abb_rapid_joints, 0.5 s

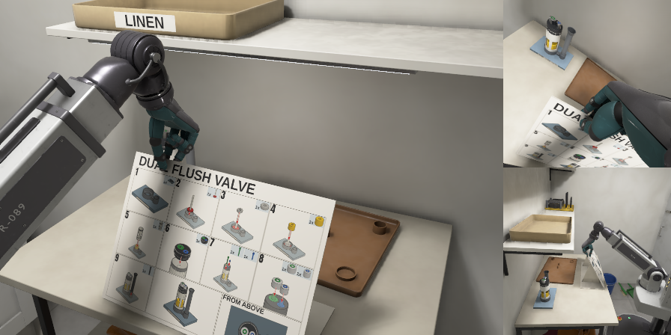R joints -9 122 40 1 -102 -4, 529 93 257, -29 -7 -96, 93 21 -29, 0, tips 13 40 121, 23 53 121, 2 54 123, -8 29 64, -17 31 57. Torso joints 508. Base. Camera 119 -657 661, 57 69 -44, 76 -65 -1
MoveAbsJ [-8.8,121.7,39.9,1.3,-101.8,-3.5], vmax, fine, tool0;
g_MoveTo 0.0;
Set_thumb [12.8,40.4,121.4];
Set_index [22.9,53.3,120.7];
Set_middle [2.3,54.2,123.5];
Set_ring [-7.6,28.6,64.4];
Set_little [-17.0,31.2,56.9];
Set_torso [507.9];
Set_base [0.0,0.0,0.0];

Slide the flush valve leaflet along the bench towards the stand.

MoveAbsJ [-18.7,122.9,24.4,-2.0,-103.1,5.3], vmax, fine, tool0;
g_MoveTo 0.2;
Set_thumb [18.4,56.7,114.3];
Set_index [22.2,49.7,119.8];
Set_middle [4.9,40.5,116.5];
Set_ring [-7.8,28.9,63.2];
Set_little [-16.5,31.2,57.5];
Set_base [-0.1,0.0,0.0];
